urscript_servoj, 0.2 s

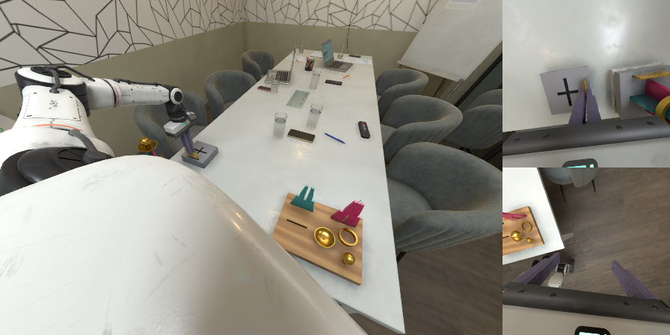R joints 113 58 -94 92 -77 105 -145, 465 -345 342, 0 0 -100, 0 -100 0, 128. L joints 43 93 -68 70 101 -67 -91, 304 684 84, 0 0 -100, -92 -40 0, 4. Torso joints 378. Base. Head 48 47. Camera 123 60 597, 46 51 -73, 75 -67 0
servoj([1.9708, 1.0157, -1.6469, 1.6042, -1.3475, 1.8266, -2.5310]) # right
rq_move(0) # right
servoj([0.7490, 1.6198, -1.1841, 1.2276, 1.7637, -1.1747, -1.5870]) # left
rq_move(248) # left
set_torso([0.378])
set_base([0.000, 0.000, 0.0000])
set_head([0.8424, 0.8173])

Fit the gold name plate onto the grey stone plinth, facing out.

servoj([0.7469, 1.6198, -1.1864, 1.2249, 1.7676, -1.1714, -1.5912]) # left
rq_move(255) # left
set_base([0.000, 0.000, 0.0004])
